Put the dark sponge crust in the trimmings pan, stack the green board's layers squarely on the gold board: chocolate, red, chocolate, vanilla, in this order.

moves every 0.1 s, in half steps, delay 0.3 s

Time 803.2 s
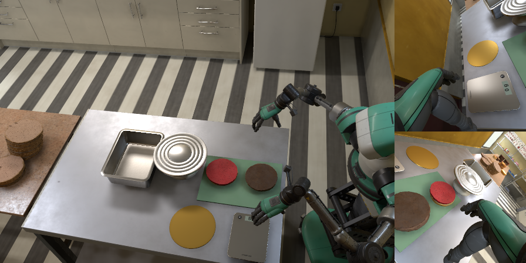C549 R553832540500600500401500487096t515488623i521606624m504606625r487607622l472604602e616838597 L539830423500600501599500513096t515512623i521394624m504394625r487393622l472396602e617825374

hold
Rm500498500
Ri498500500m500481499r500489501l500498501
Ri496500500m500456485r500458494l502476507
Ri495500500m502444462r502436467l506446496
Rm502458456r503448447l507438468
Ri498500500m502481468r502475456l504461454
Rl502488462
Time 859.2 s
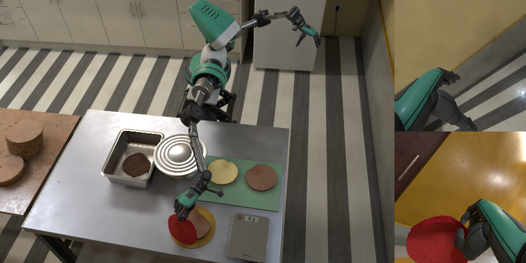C549 R449856434458573445456431442000t517537605i519554608m507545562r490542556l478542551e461819556 L630830692500600499402500521096t515512623i521394624m504394625r487393622l472396602e573825764

R538548550523500482500
R535556547523500482500
R529560541523500482500
R524560532522500484500
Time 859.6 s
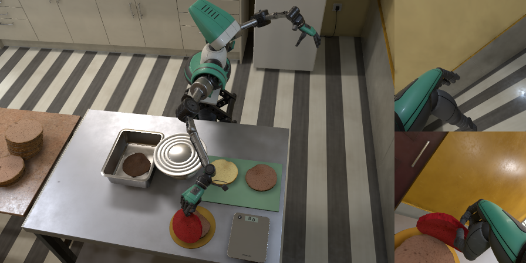C549 R457865445468585459448448432000t517537605i519553608m507545562r490542556l478542551e457813559 L630830692500600499402500521096t515512623i521394624m504394625r487393622l472396602e573825764

R518556523522500484500
R512552517520500485500
R506542511517502488500
R504534507512500492500
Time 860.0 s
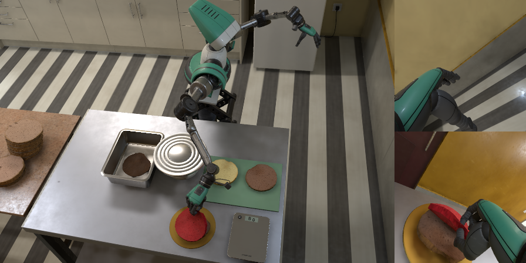C549 R463877452478593471443464426000t517537605i519553608m507545562r490542556l478542551e456813559 L630830692500600499402500521096t515512623i521394624m504394625r487393622l472396602e573825764

R503518503507500496500
hold
R500500500
hold
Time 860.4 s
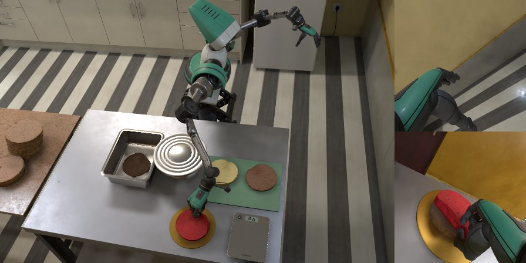C549 R464885454485597481441476423000t517537606i519553608m507545562r490542556l478542551e457816558 L630830692500600499402500521096t515512623i521394624m504394625r487393622l472396602e573825764

Rt501506498
Rt501501499i501500498m500500502r500500502l500499501
R501500502499500498500t500492501i499510500m500498506r500499503l501499503
Rt500487501i498517499m499499508r500498508l501498507
R501500504t499487500i497517500r500499505l500499505
R504498505t499491500m500500506l500499503
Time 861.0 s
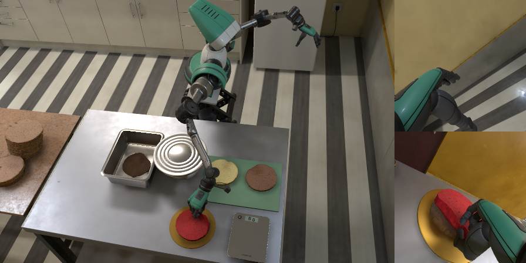C549 R464886454486597482441477423000t517536606i519554608m507545563r490542557l478541551e457816558 L630830692500600499402500521096t515512623i521394624m504394625r487393622l472396602e573825764

R504494505i500504500r500500502l500500502
R504484505m500500503
R504472507r500500502
R504458505r500500502l501500502
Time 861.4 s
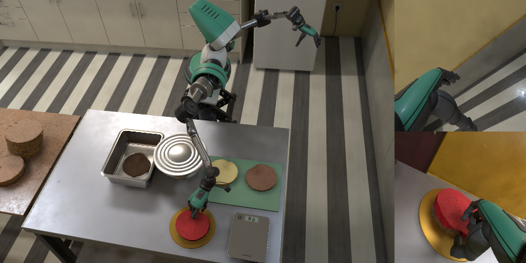C549 R465886455487597482440477423021t517522606i517572608m506544572r490541563l478539557e457816558 L630830692500600499402500521096t515512623i521394624m504394625r487393622l472396602e573825764

R503450503e486490509
R512460511502498499500r500499501
R530480521502494499500
R551494538500490500500
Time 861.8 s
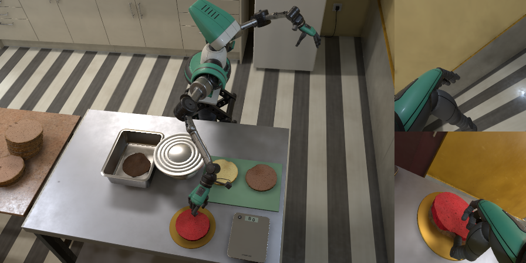C549 R466877456486597482440477423022t516522606i517572607m506544574r490541566l479539559e454813560 L630830692500600499402500521096t515512623i521394624m504394625r487393622l472396602e573825764

R570500552500488500500
R580502562502486499500
R585504564502486499500
R588504565502486499500e495494504
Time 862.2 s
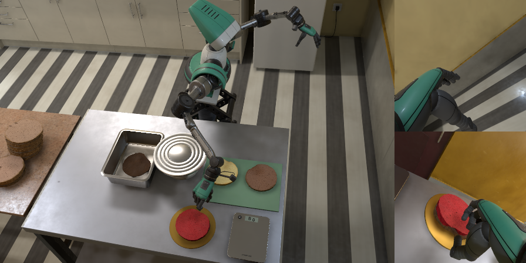C549 R474875462488597481444478420022t516522606i517572607m506544574r490540566l479539560e452810562 L630830692500600499402500521096t515512623i521394624m504394625r487393622l472396602e573825764

R588504565502486499500e498500501
R588502565502486499500e503504497
R588504565504484499500
R588502565504484499500
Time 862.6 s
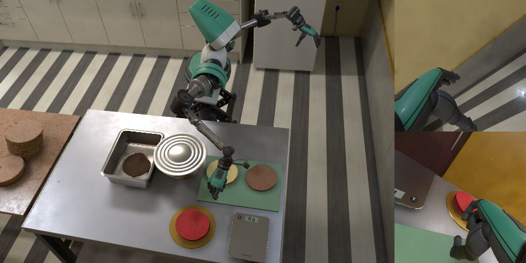C549 R492875475489598481453478415022t516522606i517572607m506544574r490540566l479539560e451807563 L630830692500600499402500521096t515512623i521394624m504394625r487393622l472396602e573825764

R586504566502486499500
R588504565501486497500
R588506565502486499500
R587508564502486499500
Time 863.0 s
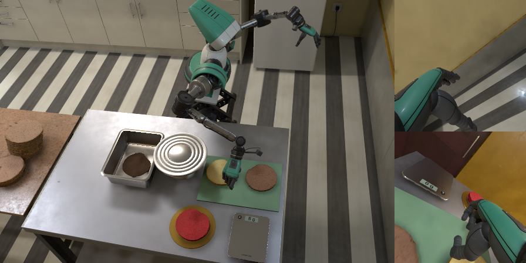C549 R513876491492598481463479409022t516522606i517572607m506544574r490540566l479539560e453808562 L630830692500600499402500521096t515512623i521394624m504394625r487393622l472396602e573825764

R587510564502484499500
R587512564502484499500
R585516564502486499500
R574522557501488497500
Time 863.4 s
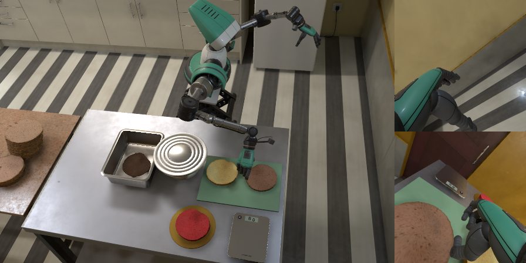C549 R529877503494598481472480406022t516522606i517572607m506544574r490540566l479539560e458812559 L630830692500600499402500521096t515512623i521394624m504394625r487393622l472396602e573825764

R563528548501490497500
R543528532500492500500
R523526518
R509514508
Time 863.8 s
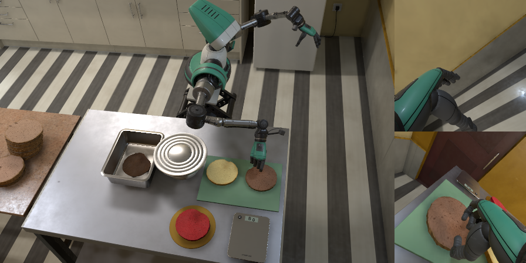C549 R546881516497598481481481404022t516522606i517572607m506544574r490540566l479539560e467822554 L631830692500600499402500521096t515512623i521394624m504394625r487393622l472396602e573825764

hold
R500500500
hold
hold
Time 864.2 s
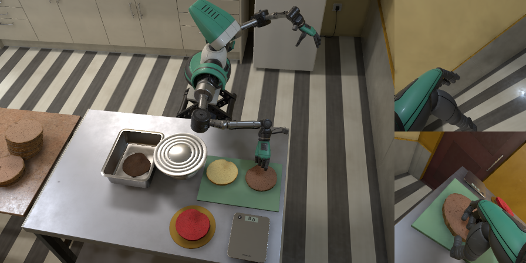C549 R551885519497598481484481403022t516522606i517572607m506544574r490540566l479539560e472828553 L630830692500600499402500521096t515512623i521394624m504394625r487393622l472396602e573825764

R496502501
R492504503
R492504503502498499500
R492506503
R492506503
R492506503
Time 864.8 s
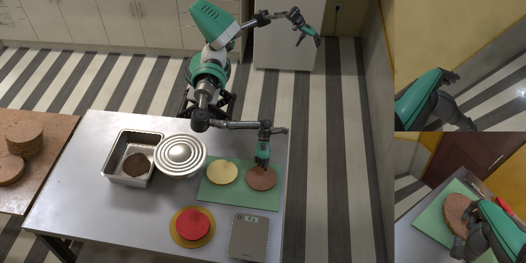C549 R550886519497598481484481403022t516522606i517572607m506544574r490540566l479539560e472828553 L630830692500600499402500521096t515512623i521394624m504394625r487393622l472396602e573825764

R492506503
R492506503
R494504500
R493506498
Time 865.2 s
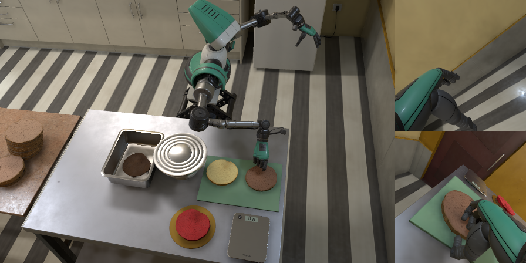C549 R549887520497598482484481403022t516522606i517572607m506544574r490540566l479539560e470826553 L630830692500600499402500521096t515512623i521394624m504394625r487393622l472396602e573825764

R492506496
R494506496
R494508496i499500500
R494510496i499500501
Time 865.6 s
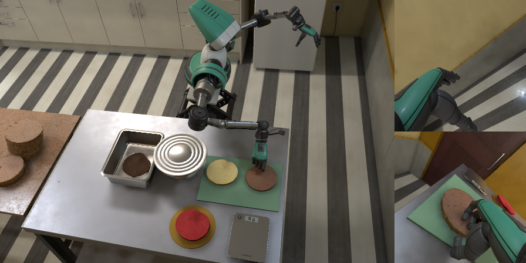C549 R547889520497598482484481403022t516522606i517572607m506544574r490540566l479539560e470825553 L630830692500600499402500521096t515512623i521394624m504394625r487393622l472396602e573825764

R501500502
Rt500500501
hold
hold
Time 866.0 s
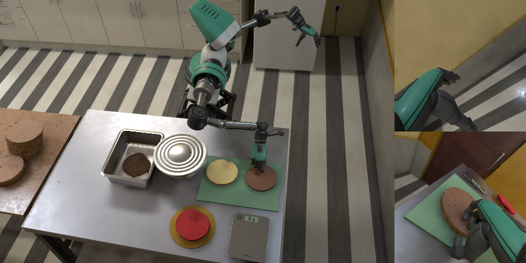C549 R547890519498598481484481403021t517522606i517572607m506544574r490540566l479539560e469824553 L630830692500600499402500521096t515512623i521394624m504394625r487393622l472396602e573825764

hold
hold
R501502496504500499500t500501500i500499500
R500502494508500497500t500503499i500497499m500500499r500500499l500500499
R499502492508500499500t501506498i501494498m500500497r500500497l500500497
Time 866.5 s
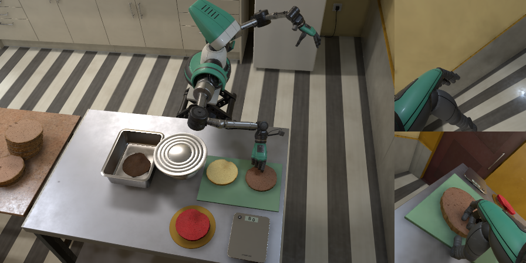C549 R547889520497598482484481403021t516522607i517572608m506544574r490540566l479539560e469825553 L630830692500600499402500521096t515512623i521394624m504394625r487393622l472396602e573825764

R497502492508500499500t501505499i501496499l501500497
R497502492510500499500t501505499i501496499m500500497r500500497
R498502494510500499500t500501501i500498502m500500503r500500502l500500502
Rt500501501i500497502
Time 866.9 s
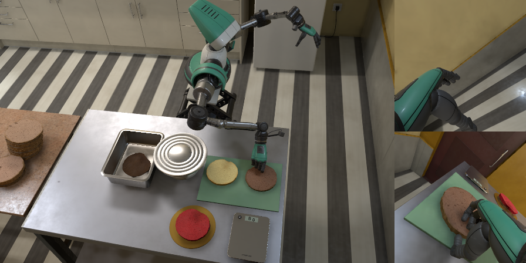C549 R547890519498599486484485402017t517524606i517569606m506544573r490540565l479539559e469824553 L630830692500600499402500521096t515512623i521394624m504394625r487393622l472396602e573825764

R499502498502500499500t500502501
Rt500504500i500496501
Rt500505500i500496501
Ri500496501
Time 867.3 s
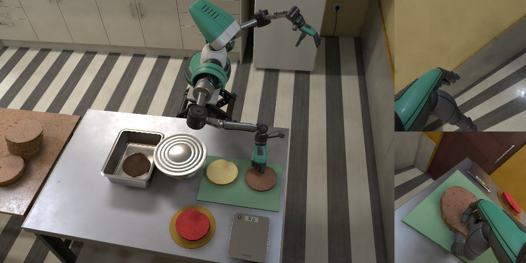C549 R547890518499600491484491402012t517527606i518565607m506544573r490540565l479539559e468823554 L630830692500600499402500521096t515512623i521394624m504394625r487393622l472396602e573825764

Rt500504500i500496501
Ri500495500
Rt500504499i500501500
Ri500501500
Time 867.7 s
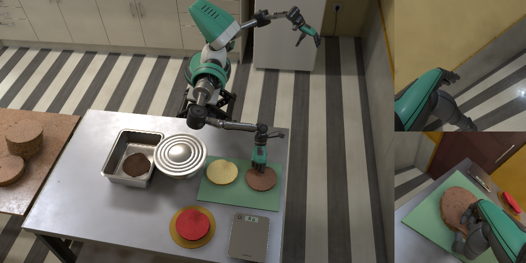C549 R547890518499600491484491402007t517530607i518562608m506544574r490540566l479539559e468823554 L630830692500600499402500521096t515512623i521394624m504394625r487393622l472396602e573825764

Rt501504499
hold
Rt500504500
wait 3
Rt500498499
Rt500500498i500497499m500500499
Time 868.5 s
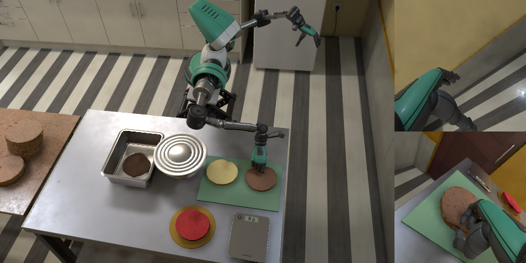C549 R547890518499600491484491402002t517536607i518562608m506544574r490540566l479539559e468823554 L630830692500600499402500521096t515512623i521394624m504394625r487393622l472396602e573825764

Rt501503497i501495498m500500497r500500497l500500498
Rt501506496i501494497l501500497
Rt501506497m500500497r500500497
R501502502m500500497r500500497l501501497
R501500502m500500497
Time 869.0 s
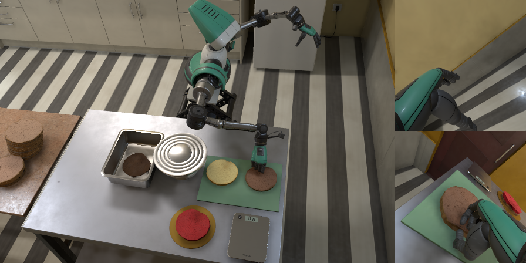C549 R547890518499600491484491402001t518536605i518560607m506544572r490540563l479539558e468823554 L630830692500600499402500521096t515512623i521394624m504394625r487393622l472396602e573825764

R501498502m500500497r500500497l500500498
R501496502m500500497r500501497l500500498
R501494502i500496499m500500497l500500498
R501492502t500503499m500500497r500501498l500501498
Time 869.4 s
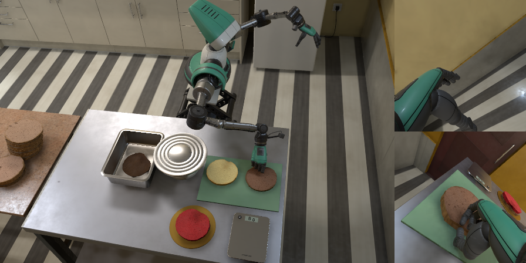C549 R547890518499600492484491402000t518538605i518559606m506544569r490540560l479540555e468823554 L630830692500600499402500521096t515512623i521394624m504394625r487393622l472396602e573825764

R501488502498500501500i500496499m500500497r500501498l500501498
R500484500496500501500t500504499
R500486500i501496499m500501498r500501499l500501499
Rr500501499
